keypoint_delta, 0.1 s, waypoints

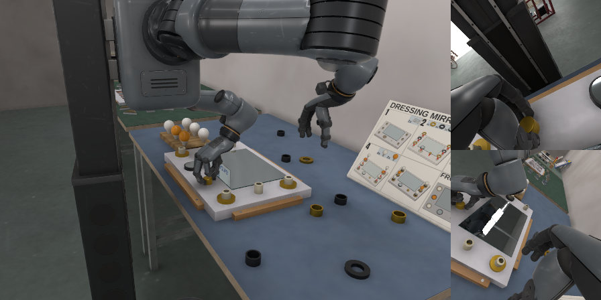R 241 296 866, 0 100 0, -35 0 94, 68, tips 17 4 124, 27 89 125, 6 89 124, -13 41 67. L -52 456 944, -6 100 3, 81 3 58, 24, tips 16 -23 124, 25 -62 125, 6 -63 125, -14 -43 56. Base. Camera 507, 0 36 93, 100 -1 0

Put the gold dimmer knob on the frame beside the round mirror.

R500500500502501497497500504t500500500i500500500m500500500r500500500 L500497500522500516479499485t500513500i502482500m500484500r500501505 B500500500
